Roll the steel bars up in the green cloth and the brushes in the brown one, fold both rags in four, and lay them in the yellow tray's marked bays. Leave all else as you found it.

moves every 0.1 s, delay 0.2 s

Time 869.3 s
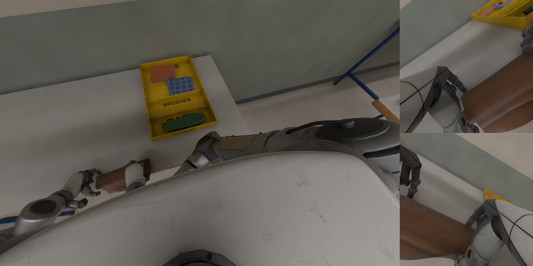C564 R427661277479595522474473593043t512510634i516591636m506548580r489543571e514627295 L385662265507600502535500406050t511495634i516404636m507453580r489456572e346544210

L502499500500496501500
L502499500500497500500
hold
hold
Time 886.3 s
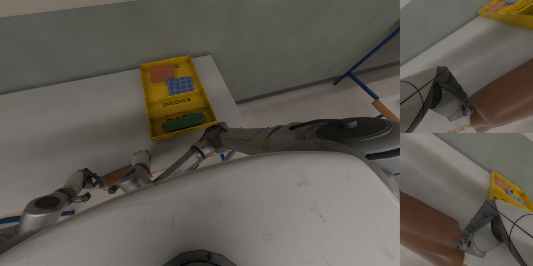C564 R434662285493600498471500596000t517538634i519553635m507548578r489544569e520625305 L384662267507600503542500409000t517459635i518446635m507452568r489453560e346545211

R500500500t506543477m500500497r500500497 Lt507455475
Rt506543477m500500497r500501497e497496505 Lt507455475
R500501501t506543477m500500497r500501497 Lt507455475
Rt506543477m500500497r500501497e497496505 Lt507455475
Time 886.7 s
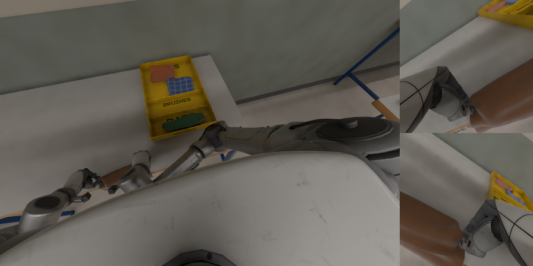C564 R434661285493600498471500596000t517539634i518554635m507548574r489544565e520624307 L384662267507600503542500409000t517459635i518446635m507452568r489453560e346545211

Rt506543477m500500497r500501497e496494507 Lt507455475
R501501501t506543477m500500497 Lt507455475
Rt506543477m500501497r500501499e495493507 Lt507455475
R500501501t506543477r500501499 Lt507455475
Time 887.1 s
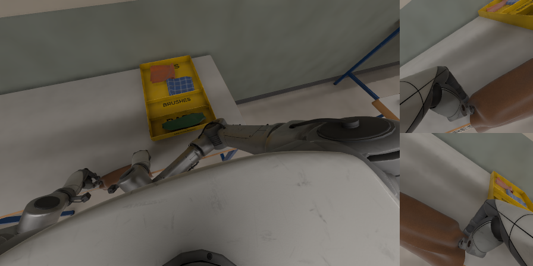C564 R434661285493600498471500596000t517539634i518554635m507548570r489545561e519622309 L384662267507600503542500409000t517459635i518446635m507452568r489453560e346545211

Rt506543477 Lt507455475
R500500501t506543477 Lt507455475
Rt506543477 Lt507455475
R501501502t506543477 Lt507455475
